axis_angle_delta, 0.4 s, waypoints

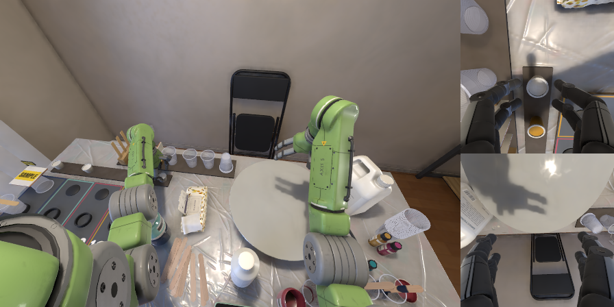R 553 -170 304, 34 2 -94, 0 100 2, 126, tips 18 -74 147, 18 74 147, -18 74 147, -18 -74 147. L 555 422 71, 0 0 -100, -100 0 0, 52, tips 19 34 147, 18 -34 147, -18 -34 147, -18 34 147. Base. Camera 111 12 785, 65 9 -75, 14 -99 0

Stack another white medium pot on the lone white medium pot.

right position: 0.1 0.0 0.0
left position: 0.0 0.1 -0.4; rotation: -0.03 -1.00 0.02 0.1; gripper: 4.9; thumb: 0.0 -0.3 0.0; index: 0.0 0.3 0.0; middle: 0.0 0.3 0.0; ring: 0.0 -0.3 0.0
base: 0.0 0.0 0.0
